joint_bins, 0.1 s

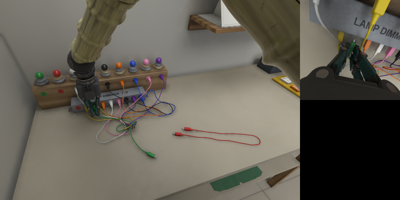R joints 124 7 1 81 -8 -44 31, 871 -288 847, -1 0 -100, -50 -87 1, 11. Torso joints 596. Base. Camera 371 -55 1351, 48 -58 -66, -75 -66 4

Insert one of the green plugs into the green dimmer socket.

128 128 128 128 128 128 128 0 128 128 128 128
